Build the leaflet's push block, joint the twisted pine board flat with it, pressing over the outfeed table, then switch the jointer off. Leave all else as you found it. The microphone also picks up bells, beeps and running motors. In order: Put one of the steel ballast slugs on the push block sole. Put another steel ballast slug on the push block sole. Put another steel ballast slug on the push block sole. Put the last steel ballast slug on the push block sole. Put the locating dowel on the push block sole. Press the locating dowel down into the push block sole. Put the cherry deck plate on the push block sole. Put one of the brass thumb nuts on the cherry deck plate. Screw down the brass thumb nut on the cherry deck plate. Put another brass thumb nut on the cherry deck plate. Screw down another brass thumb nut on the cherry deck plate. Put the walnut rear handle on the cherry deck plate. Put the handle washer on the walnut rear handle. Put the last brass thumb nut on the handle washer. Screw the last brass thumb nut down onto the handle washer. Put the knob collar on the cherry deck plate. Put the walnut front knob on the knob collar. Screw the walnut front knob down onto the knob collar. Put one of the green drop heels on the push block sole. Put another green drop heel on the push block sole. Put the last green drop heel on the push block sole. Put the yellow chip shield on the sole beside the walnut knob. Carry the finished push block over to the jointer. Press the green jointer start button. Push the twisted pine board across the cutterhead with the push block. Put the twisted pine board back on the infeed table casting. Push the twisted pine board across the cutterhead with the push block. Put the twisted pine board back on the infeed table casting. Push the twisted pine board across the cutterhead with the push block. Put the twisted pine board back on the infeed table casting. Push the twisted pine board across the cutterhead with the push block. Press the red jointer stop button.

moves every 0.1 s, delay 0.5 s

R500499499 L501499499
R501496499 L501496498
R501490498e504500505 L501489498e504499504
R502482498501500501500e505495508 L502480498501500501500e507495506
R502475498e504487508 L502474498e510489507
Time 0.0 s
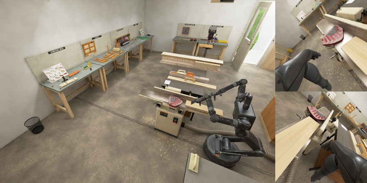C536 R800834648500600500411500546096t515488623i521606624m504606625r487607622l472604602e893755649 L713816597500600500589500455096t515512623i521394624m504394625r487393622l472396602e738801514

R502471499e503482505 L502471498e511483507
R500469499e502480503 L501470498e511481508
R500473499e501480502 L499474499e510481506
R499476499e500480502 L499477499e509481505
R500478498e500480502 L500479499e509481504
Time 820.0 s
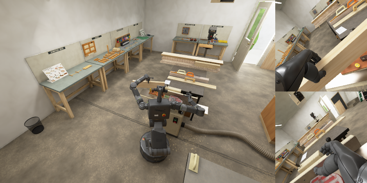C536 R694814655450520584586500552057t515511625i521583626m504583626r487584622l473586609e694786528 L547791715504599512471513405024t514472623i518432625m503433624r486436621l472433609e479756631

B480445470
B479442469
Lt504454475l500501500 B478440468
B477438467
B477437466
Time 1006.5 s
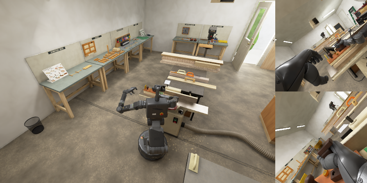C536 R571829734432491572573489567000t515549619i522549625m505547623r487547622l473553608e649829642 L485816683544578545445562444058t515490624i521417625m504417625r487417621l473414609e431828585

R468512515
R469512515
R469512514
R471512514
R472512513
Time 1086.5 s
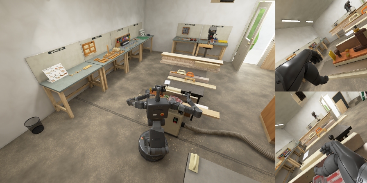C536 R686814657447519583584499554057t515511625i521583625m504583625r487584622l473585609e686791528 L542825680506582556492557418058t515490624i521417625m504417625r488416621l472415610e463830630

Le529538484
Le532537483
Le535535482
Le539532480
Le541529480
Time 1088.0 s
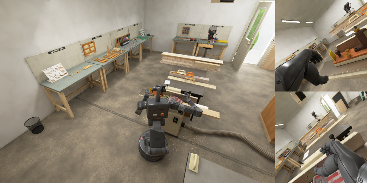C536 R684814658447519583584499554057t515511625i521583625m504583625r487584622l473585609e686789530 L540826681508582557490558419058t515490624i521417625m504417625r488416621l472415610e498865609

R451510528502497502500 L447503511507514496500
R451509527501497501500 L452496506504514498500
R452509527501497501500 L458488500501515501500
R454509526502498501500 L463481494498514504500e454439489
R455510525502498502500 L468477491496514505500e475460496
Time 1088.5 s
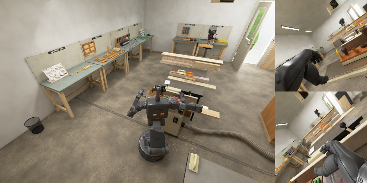C536 R663818670443515581582500558057t515511625i521583625m504583625r487584622l473585609e695788547 L516829688526573563479568430058t515490624i521417625m504417625r488416621l472415610e466861593

R455510525502498502500 L472476489495516506500e489478503
R456509525502497502500 L476478489495515505500
R456509525502497501500 L482484491496512504500
R460508522501498501500e481511549 L489490494498507503500
R471505516501499501500e485507535 L496495497499503501500
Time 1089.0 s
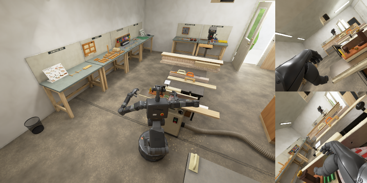C536 R638823684439511578579500562057t515511625i521583625m504583625r487584622l473585609e699794577 L494825689539572557462569439058t515490624i521417625m504417625r488416621l472415610e436834581

R483502509
R493501503500499500500 L501498499
hold
hold
hold
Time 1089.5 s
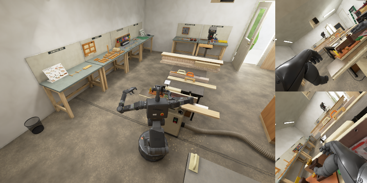C536 R619828695435507576576500565057t515511625i521583625m504583625r487584622l473585609e692802605 L484817685543578545446562444058t515490624i521417625m504417625r488416621l472415610e432827583

R500499500
hold
L501499499
L502499499
hold
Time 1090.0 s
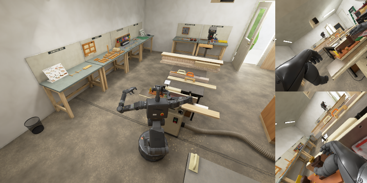C536 R614829698435506575575500566057t515511625i521583625m504583625r487584622l473585609e690804611 L484817684544578544445562444058t515490624i521417625m504417625r488416621l472415610e432827584

L501499499
hold
hold
hold
hold
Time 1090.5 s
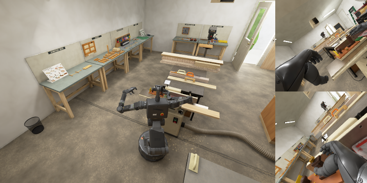C536 R614829698435506575575500566057t515511625i521583625m504583625r487584622l473585609e690804611 L484817684544578544446562444058t515490624i521417625m504417625r488416621l472415610e432827583

hold
hold
hold
hold
hold
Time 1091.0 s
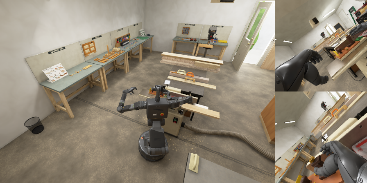C536 R614828698435506575575500566057t515511625i521583625m504583625r487584622l473585609e690804611 L485817684544578544446562444058t515490624i521417625m504417625r488416621l472415610e432827583

hold
Re500506497
Re501512494
Re501514493
Re500515493
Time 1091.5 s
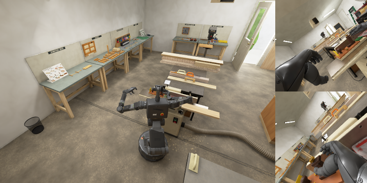C536 R614829698435506575575500566057t515511625i521583625m504583625r487584622l473585609e690804611 L484817684544578544446562444058t515490624i521417625m504417625r488416621l472415610e432827583

Re500514493
Re500514493
hold
hold
hold
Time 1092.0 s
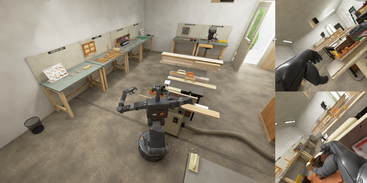C536 R614829698435507575575500566057t515511625i521583625m504583625r487584622l473585609e690807609 L485817684544578544446562444058t515490624i521417625m504417625r488416621l472415610e432827583

hold
hold
hold
hold
hold
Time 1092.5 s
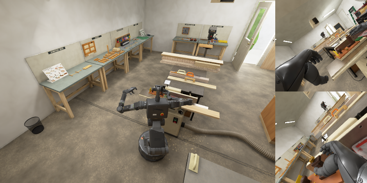C536 R614828698435507575575500566057t515511625i521583625m504583625r487584622l473585609e690812606 L485817684544578544446562444058t515490624i521417625m504417625r488416621l472415610e432827583

hold
hold
hold
hold
hold
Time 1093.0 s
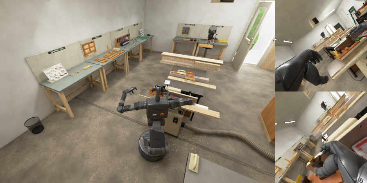C536 R614828698435506575575500566057t515511625i521583625m504583625r487584622l473585609e690812606 L484817684544578544445562444058t515490624i521417625m504417625r488416621l472415610e432827583

hold
hold
hold
hold
hold
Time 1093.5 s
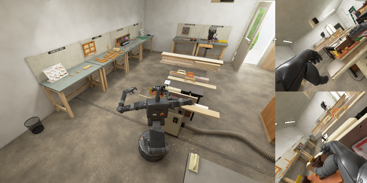C536 R614828698435506575575500566057t515511625i521583625m504583625r487584622l473585609e690812606 L484817684544578544446562444058t515490624i521417625m504417625r488416621l472415610e432827583

hold
hold
hold
hold
hold
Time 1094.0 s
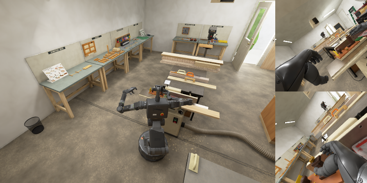C536 R614828698435506575575500566057t515511625i521583625m504583625r487584622l473585609e690812606 L484817684544578544446562444058t515490624i521417625m504417625r488416621l472415610e432827583

hold
hold
hold
hold
hold
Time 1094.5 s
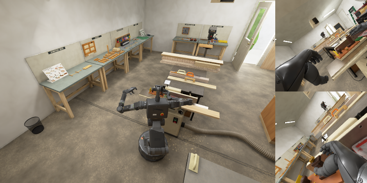C536 R614828698435506575575500566057t515511625i521583625m504583625r487584622l473585609e690812606 L484817684544578544446562444058t515490624i521417625m504417625r488416621l472415610e432827583

hold
hold
hold
hold
hold
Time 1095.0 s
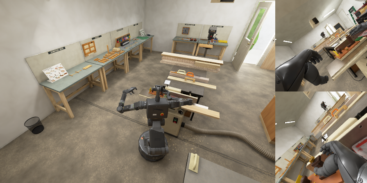C536 R614828698435506575575500566057t515511625i521583625m504583625r487584622l473585609e690812606 L484817684544578544446562444058t515490624i521417625m504417625r488416621l472415610e432827583

hold
hold
hold
hold
hold
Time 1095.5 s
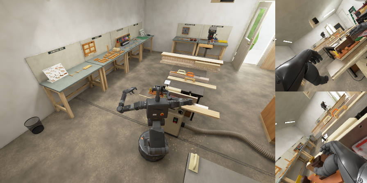C536 R614828698435506575575500566057t515511625i521583625m504583625r487584622l473585609e690812606 L484817684544578544446562444058t515490624i521417625m504417625r488416621l472415610e432827583

hold
hold
hold
hold
hold
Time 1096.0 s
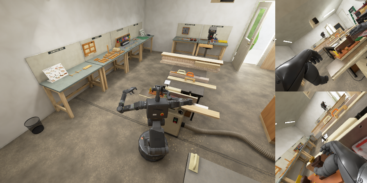C536 R614828698435506575575500566057t515511625i521583625m504583625r487584622l473585609e690812606 L484817684544578544446562444058t515490624i521417625m504417625r488416621l472415610e432827583

hold
hold
hold
hold
hold
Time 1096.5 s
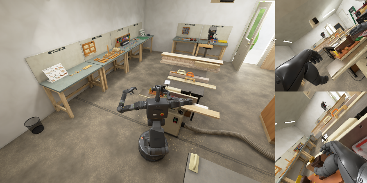C536 R614828698435506575575500566057t515511625i521583625m504583625r487584622l473585609e690812606 L484817684544578544446562444058t515490624i521417625m504417625r488416621l472415610e432827583

hold
R498504503
R495509507
R490516513500501501500
R486519518
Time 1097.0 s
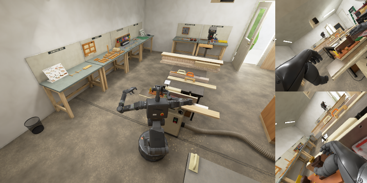C536 R614828698435506575575500566057t515511625i521583625m504583625r487584622l473585609e690812606 L484817684544578544446562444058t515490624i521417625m504417625r488416621l472415610e432827583

R483517522
R482511522500501500500t500503500i500497500m500497500r500497500l500498500
R481506522t500508500i500491500m500492500r500492500l500492500
R481504521t500512500i500488500m500488500r500488500l500489500
R483502519t500511500i500488500m500488500r500488500l500489500
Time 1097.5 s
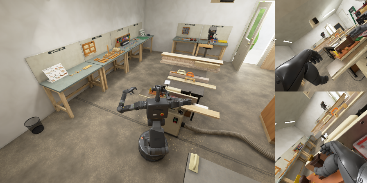C536 R611833702435506576576500565057t515511625i521583625m504583625r487584622l473585609e688815609 L485817684544578544445562444058t515490624i521417625m504417625r488416621l472415610e432827583

R486501516t500511500i500488500m500488500r500488500l500489500
R490500512t500510500i500488500m500488500r500488500l500489500
R493499508t500511500i500490500m500489500r500489500l500489500 L501498499
R497499504t500507500i500495500m500494500r500494500l500495500
Rt501504498i500498499m500499499r500495500l500494500
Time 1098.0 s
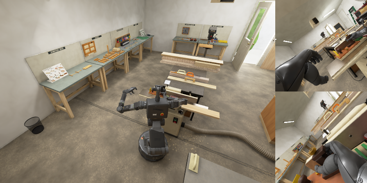C536 R602838713436506576576500564039t515519625i521573625m504573626r487574622l473576609e678822620 L484817684544578544446562444058t515490624i521417625m504417625r488416621l472415610e432827583

Rt502521491i499490496m500497497l500498499
Rt505536481i499482491m500492495l500497499
Rt507543472i499477488m500488494l501497499
Rt506535476l501498500
Rt507534477i499479489m501493497r500497500
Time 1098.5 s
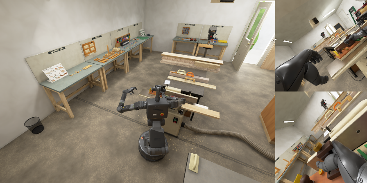C536 R598839718436506576577500564012t515531625i521559625m504558626r487559622l472562609e673825625 L484817684544578544446562444058t515490624i521417625m504417625r488416621l472415610e432827583

R503497499i499478488m501494498r500496500
R504487499502498503500t507533478i499477488m501493498
R504474499505497504500t507534477i498476487m500493497r500497500
R504456499509495506500t507534476i498475487m500492496
R503444498510494506500t507534476i498474486r500497500
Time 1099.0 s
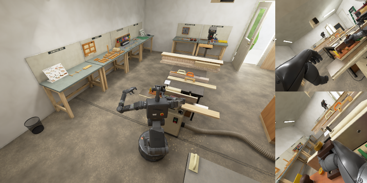C536 R597839719436506576577499564000t515547618i521553623m504550620r487557622l472560609e672825625 L484817684544578544446562444058t515490624i521417625m504417625r488416621l472415610e432826583

R507442494509495505500m499491496l501498500
R515449488508496504500t507535475e518480489
R527466479t507536474i497474485r500499500e525481478
R539486471501499502500t508536474m502494497r500499500l501499500e532482464
R547494465e534481454
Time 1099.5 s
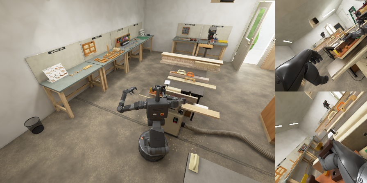C536 R598829719432497573574497568000t516548618i522553624m506549622r487552622l472558609e674824624 L485817685544578544445562444058t515490624i521417625m504417625r488416621l472415610e432826583

R548494464l501499500e532476451
R547494464i497474485m501493496l502498500e528473450
R546496465e523470450
R545496466
R545496466l502499500
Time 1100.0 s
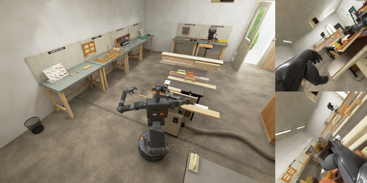C536 R610814710429488570571494570000t515548618i521551624m504546621r487549622l471557609e684816615 L485817685544578544446562444058t515490624i521417625m504417625r488416621l472415610e432826583

R546496465
R546496464
R547496464m502495497l502499499
R547496464t509537473
R546496465m501494496l502499500
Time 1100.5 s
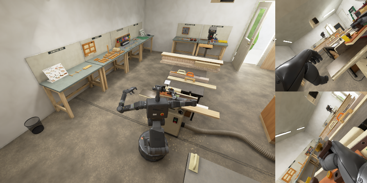C536 R633814692429487570571493570000t515548619i521551624m503545621r487549622l471555609e697802590 L485816684544578544445562444058t515490624i521417625m504417625r488416621l472415610e432826583

R545495466i497473484l502501500
R545496466e490475472
R545495466l502500500
R546495465l502500500
R546496465
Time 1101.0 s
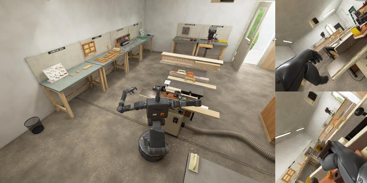C536 R657814674429488570571493571000t517547619i522552624m507546622r487549622l471553608e698783567 L485816684544578544445562444058t515490624i521417625m504417625r488416621l472415610e432826583

R546496465
R546495465
R546495465
R544496467
R541498472
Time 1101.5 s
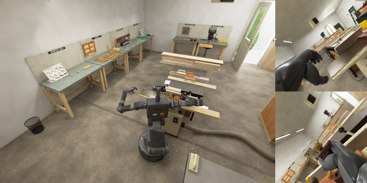C536 R680814656429488570571493570000t515548619i521551624m504545621r487549622l471554609e693770554 L485816684544578544445562444058t515490624i521417625m504417625r488416621l472415610e432826583

R538500476
R536502480
R537503481l501501500
R537503482
R536503482
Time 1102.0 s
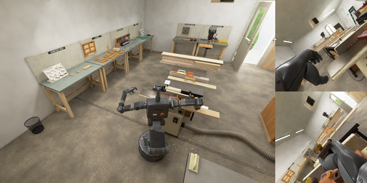C536 R703814638429488570571493571000t515548619i521551624m504545621r487549622l471554608e691764551 L485816684544578544445562444058t515490624i521417625m504417625r488416621l472415610e432826583

R528502485l502500500
R519499490
R509497495
hold
hold
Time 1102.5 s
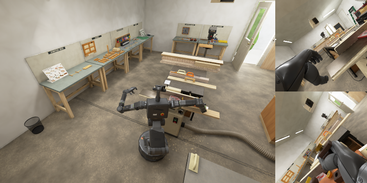C536 R722817628429488569570494571000t515548619i521551624m504545621r487549622l471555608e693769554 L485816684544578544445562444058t515490624i521417625m504417625r488416621l472415610e432826583

hold
R498496501499500502500
hold
hold
Ri497473484
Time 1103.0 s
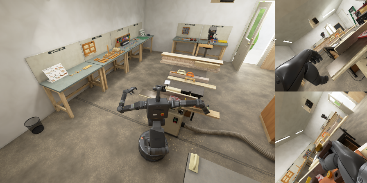C536 R730819624429487569570493571000t515548619i521551624m504545621r487549622l471555608e695775557 L485816684544578544445562444058t515490624i521417625m504417625r488416621l472415610e432827583

hold
hold
hold
hold
hold
